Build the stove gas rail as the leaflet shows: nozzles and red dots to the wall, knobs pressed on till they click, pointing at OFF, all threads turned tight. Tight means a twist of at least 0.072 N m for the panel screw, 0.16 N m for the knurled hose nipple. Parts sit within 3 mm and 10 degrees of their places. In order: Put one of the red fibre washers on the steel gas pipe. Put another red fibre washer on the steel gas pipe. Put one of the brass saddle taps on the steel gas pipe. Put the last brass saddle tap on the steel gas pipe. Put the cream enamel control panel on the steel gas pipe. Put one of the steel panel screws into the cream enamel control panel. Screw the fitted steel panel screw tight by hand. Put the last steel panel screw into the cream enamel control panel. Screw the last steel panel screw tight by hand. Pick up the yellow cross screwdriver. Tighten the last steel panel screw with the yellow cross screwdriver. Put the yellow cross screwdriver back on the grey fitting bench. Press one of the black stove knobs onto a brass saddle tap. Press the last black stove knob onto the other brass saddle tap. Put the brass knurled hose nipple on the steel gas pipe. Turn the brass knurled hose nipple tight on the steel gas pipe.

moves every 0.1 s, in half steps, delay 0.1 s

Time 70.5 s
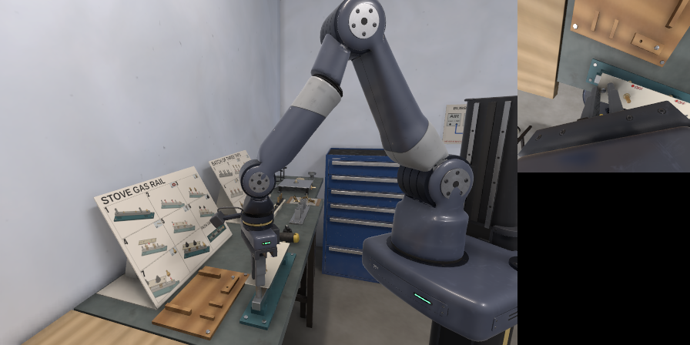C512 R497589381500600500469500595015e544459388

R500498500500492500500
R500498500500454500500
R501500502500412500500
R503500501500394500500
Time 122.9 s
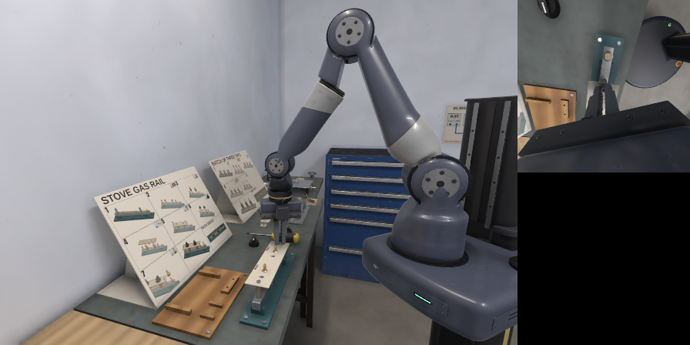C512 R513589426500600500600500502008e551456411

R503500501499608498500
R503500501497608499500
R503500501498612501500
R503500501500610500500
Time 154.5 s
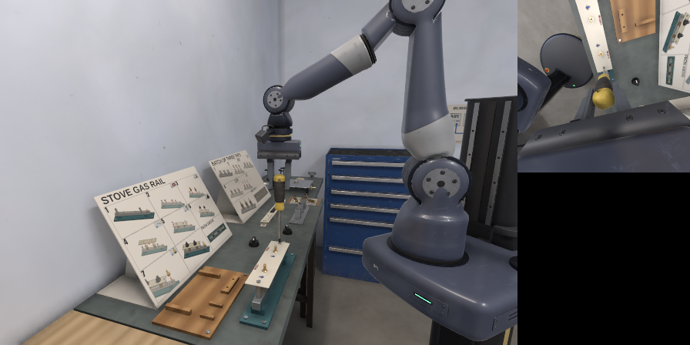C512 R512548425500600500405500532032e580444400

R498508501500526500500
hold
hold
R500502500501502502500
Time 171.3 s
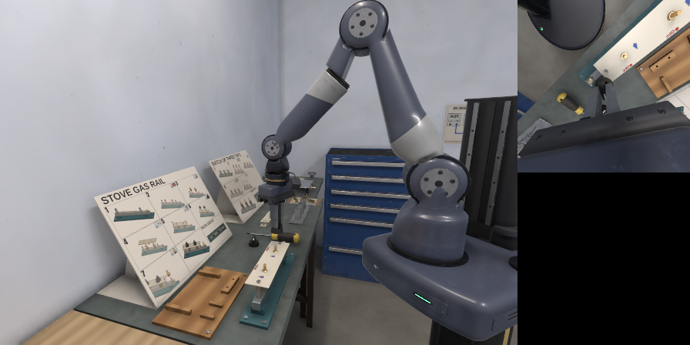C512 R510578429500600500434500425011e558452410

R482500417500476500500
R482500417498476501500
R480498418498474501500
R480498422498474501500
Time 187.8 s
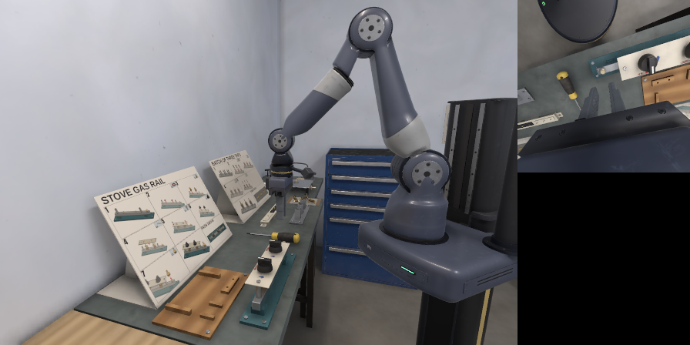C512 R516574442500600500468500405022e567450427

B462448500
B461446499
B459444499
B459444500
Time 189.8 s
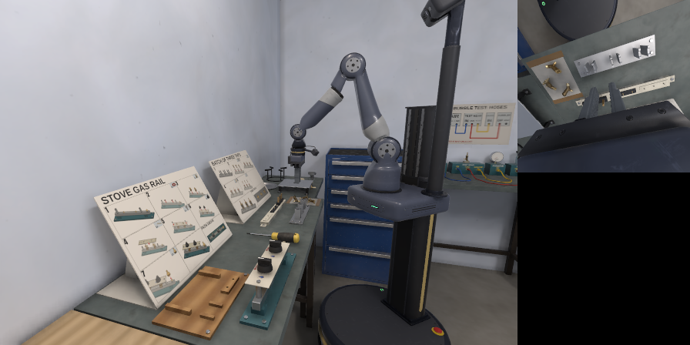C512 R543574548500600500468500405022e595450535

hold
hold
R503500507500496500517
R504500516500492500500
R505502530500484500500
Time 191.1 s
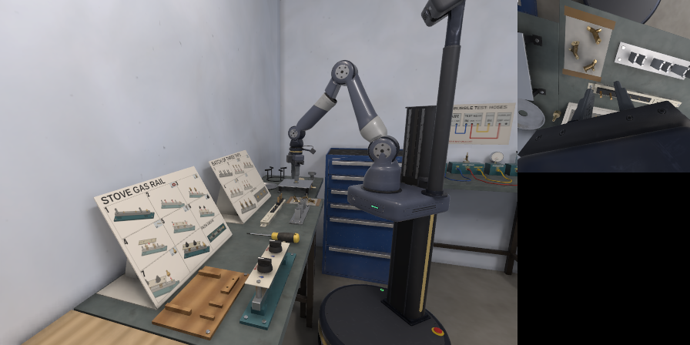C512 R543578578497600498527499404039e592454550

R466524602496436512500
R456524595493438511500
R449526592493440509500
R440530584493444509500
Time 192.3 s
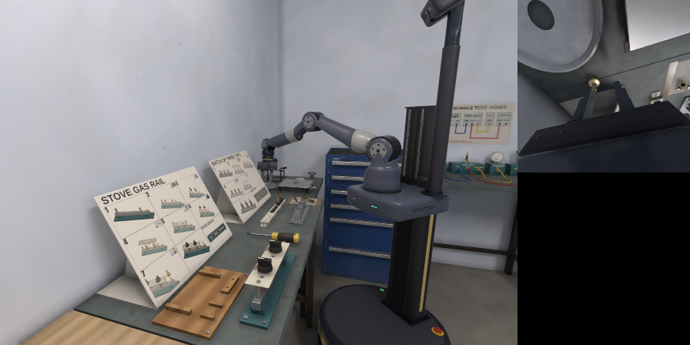C512 R507596627493596475595499468039e568506587

R482506504
hold
hold
R500498500
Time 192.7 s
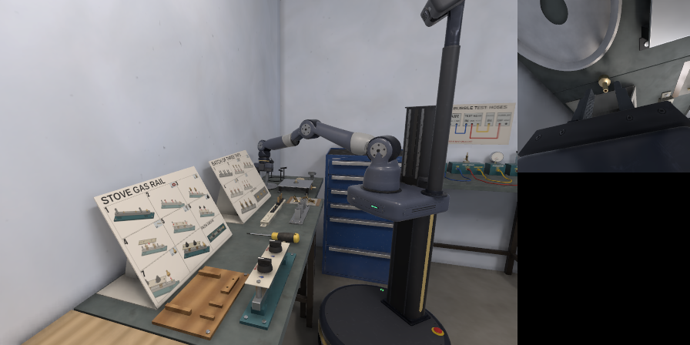C512 R502598628492596475595499469039e565514588

hold
hold
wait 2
R501496497
hold
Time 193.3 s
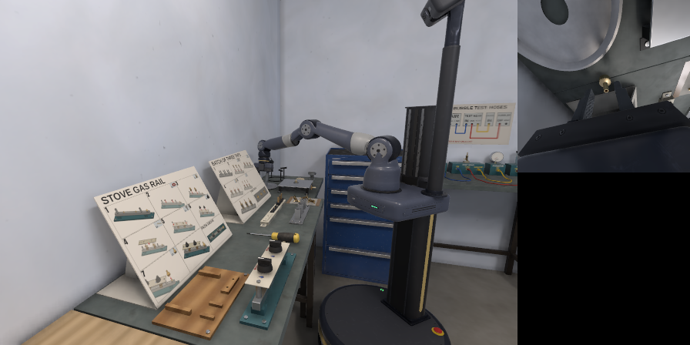C512 R502598628492596475595500468039e565514588

hold
hold
R501504497
R502510495
R502522493
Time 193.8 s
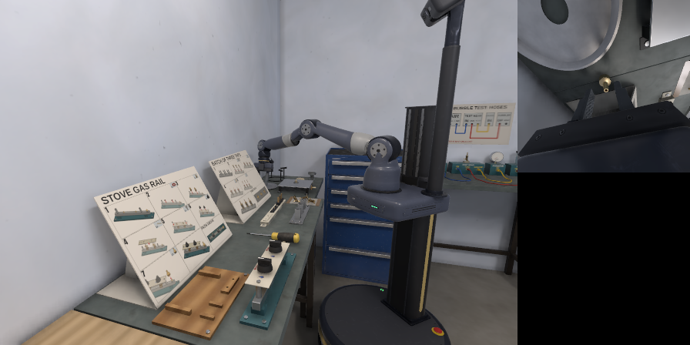C512 R502598628492597475595500468039e565514588

R501530491
R500534489
R501530491
R502524493
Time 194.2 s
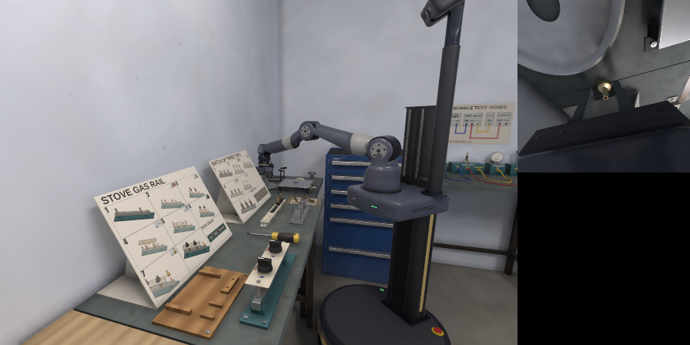C512 R502605626492596475595500468039e564516588

R500516496
hold
hold
R501498497501500502461
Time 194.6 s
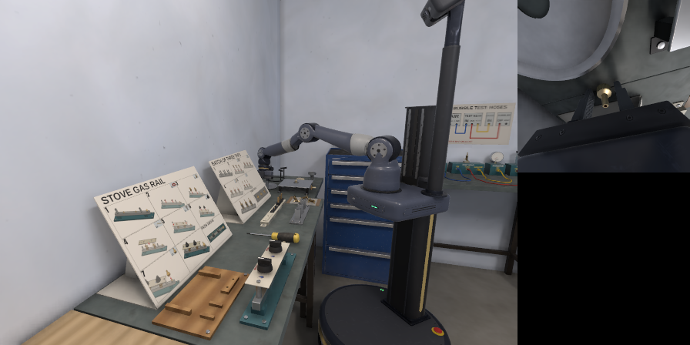C512 R502609625492596475595500468039e564518588

hold
hold
hold
hold
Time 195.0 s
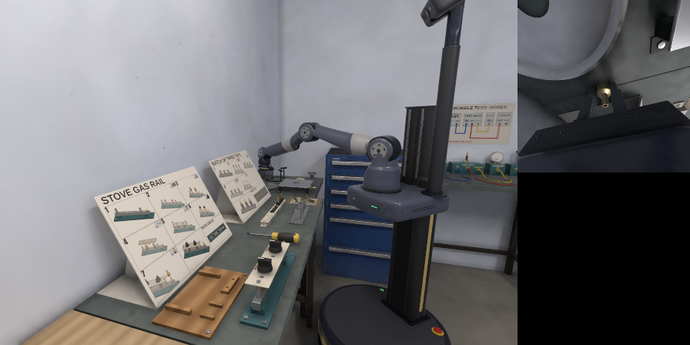C512 R502609625491596475595500468025e564517587

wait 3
R502490499
R504480499
R509464497
R518452496
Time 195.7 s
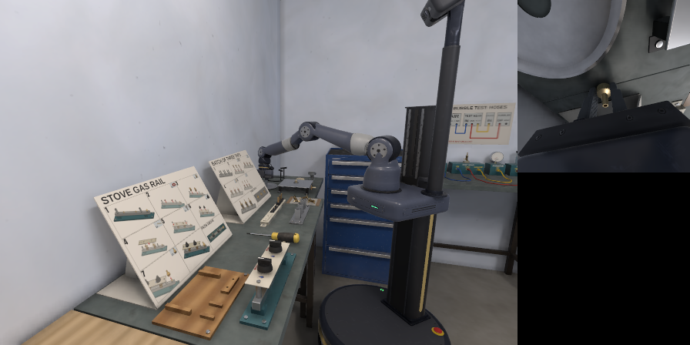C512 R502607625491596475595500468025e564516587

R530438493
R541432489
R554434480499500498500
R565446474
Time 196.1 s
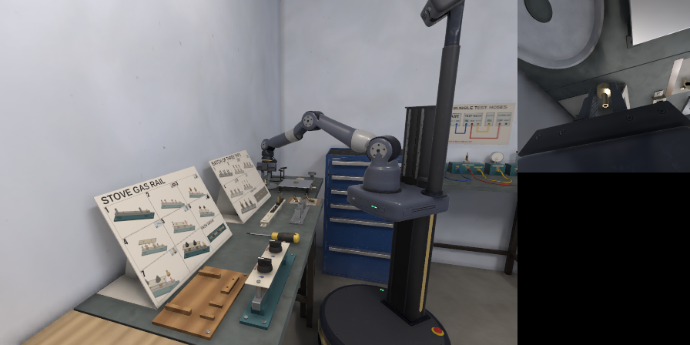C512 R508595624491597475595501468025e569501586

R574460464
R580474451500498500500
R582486429500494500500
R580494411499490498500
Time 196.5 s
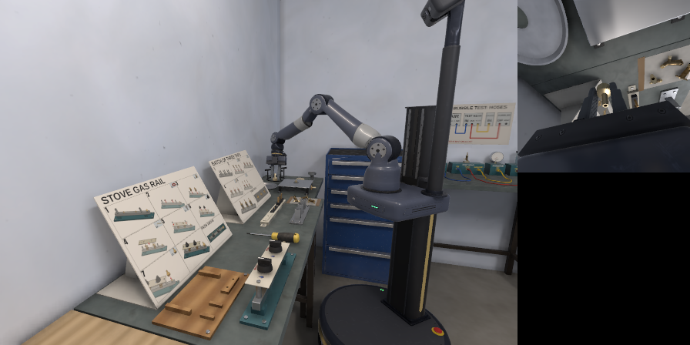C512 R523586616491597475595500469025e578482580

R568498396499484498500
R554500386500478500500
R536500380499472498500
R523498374499466498500
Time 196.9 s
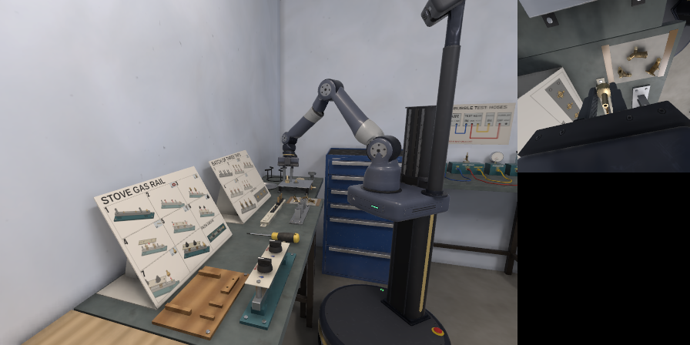C512 R538585595494597475598501480025e584467569

R513498374500458500500
R505500375500454500500
R497500373500450500500
R492498371497446499500
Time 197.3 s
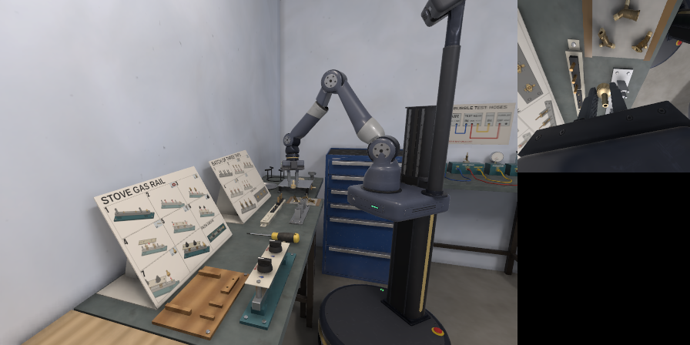C512 R541585567502597475600500510025e583461555

R487498373497444499500
R483500374498442501500
R481498375498444501500
R479498374498444501500
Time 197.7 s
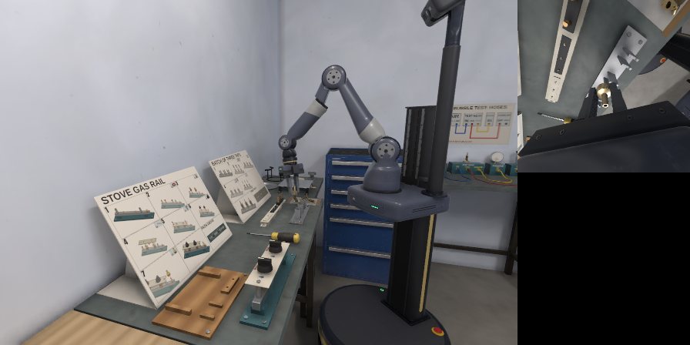C512 R538585540513597478587500550025e579460540

R477498376498446501500
R475498377498446501500
R474498373500444500500
R474500373500444500500
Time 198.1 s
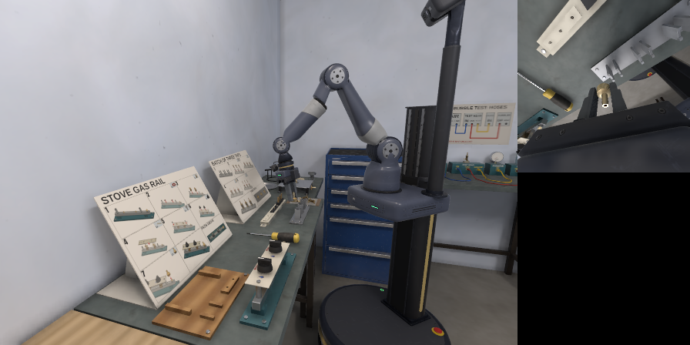C512 R533585512521597485559500581025e574462524

R474500378498444501500
R473498376498444501500
R474498378498446501500
R476498379500448500500
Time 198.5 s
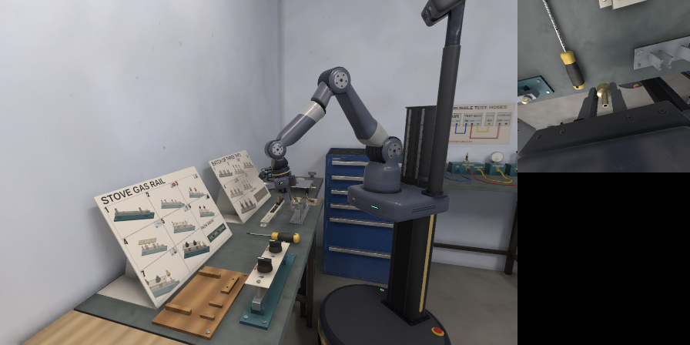C512 R527585485525597496519500598025e570468507

R476498385500454500500
R479500393498460501500
R481504404498466501500
R485506420498472501500
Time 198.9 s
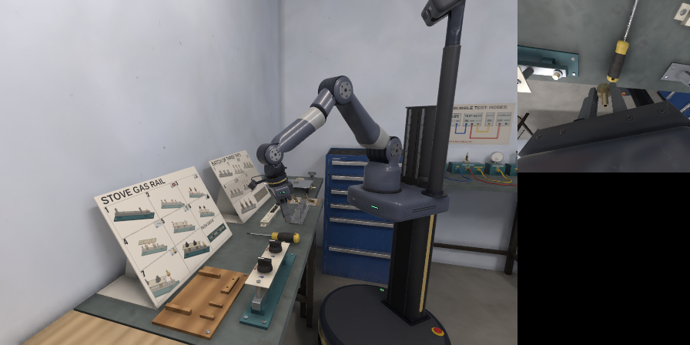C512 R522585459525597505483499599025e567479491

R486512433498478501500
R489518447500484500500
R493520458500490500500
R495518470498496501500
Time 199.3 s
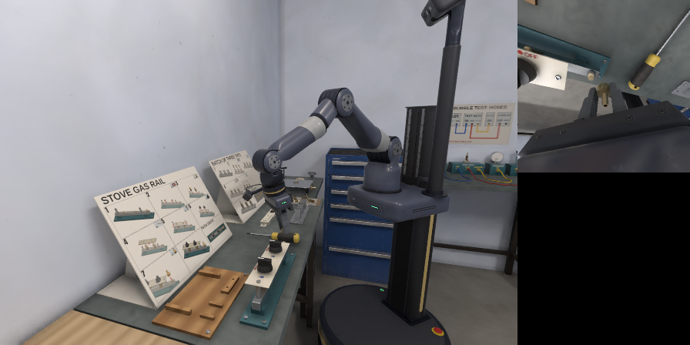C512 R518588443524597509466499594025e565490481

R498512484498498501500
R500506494
hold
hold
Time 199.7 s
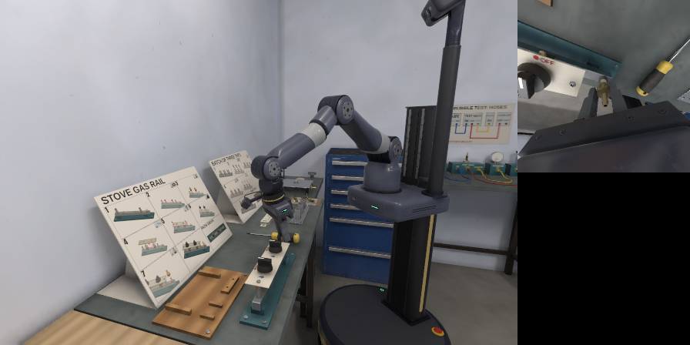C512 R518591439524597510463500593025e564494478

hold
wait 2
R500498506
hold
hold
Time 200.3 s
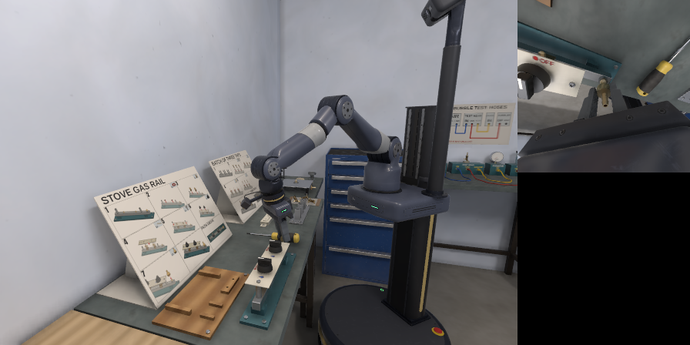C512 R518592439524597509464500593025e564494478

R501498502
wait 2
R500502500
R500506500
R500510500
R501512502
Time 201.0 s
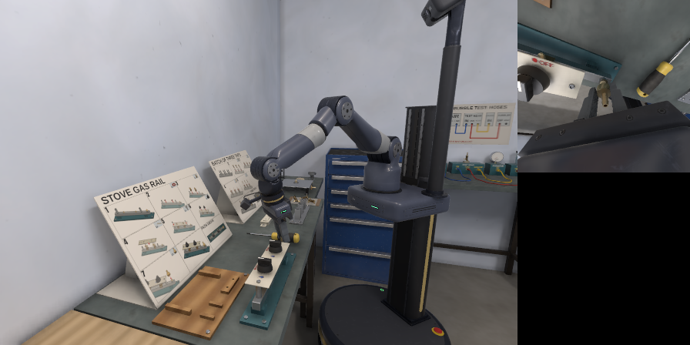C512 R517592439524597509464500593025e563495478

R501510502
R501508502
hold
hold
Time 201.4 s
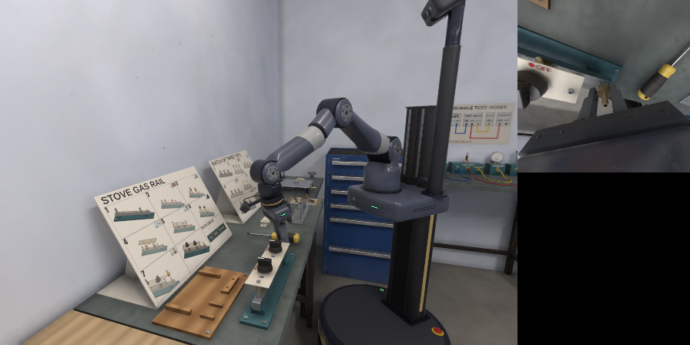C512 R517594439524597509464500593025e563496477

R503504501500500500510
hold
hold
hold
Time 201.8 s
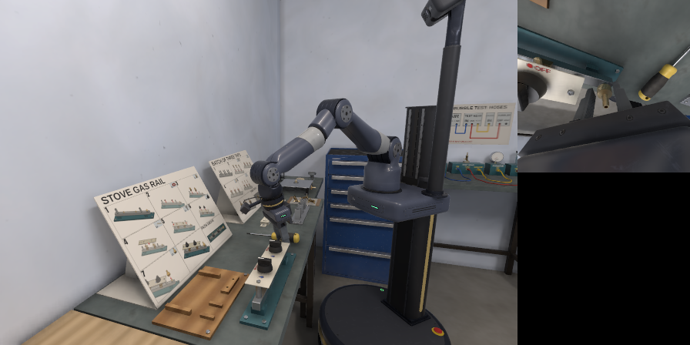C512 R517595439524597510464500593035e563497477

hold
R501498504498498505500
R501498504494496513500
R501496502492494518500
R501496502491494521500
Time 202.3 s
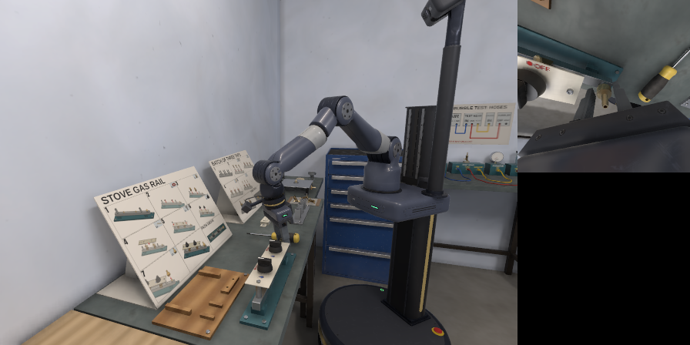C512 R517595439519598508462500593035e564494478

R501496502489494523500
R501494502491494521500
R501496502493496515500
R501498502496498508500
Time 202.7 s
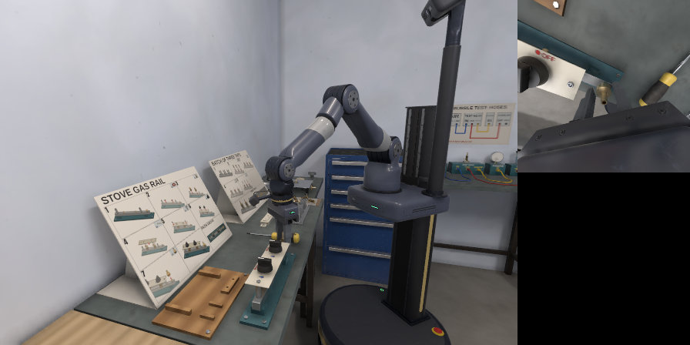C512 R517595439504600502458500591035e569485480

hold
hold
R503498501500500500465
hold
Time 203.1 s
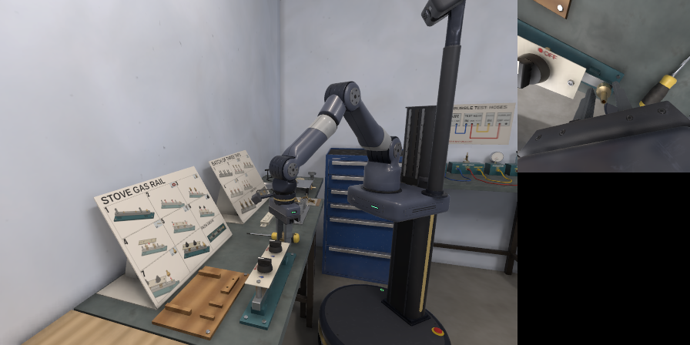C512 R517595439500600500457500590035e570483480

hold
hold
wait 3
R503500501
R503502501498526501500
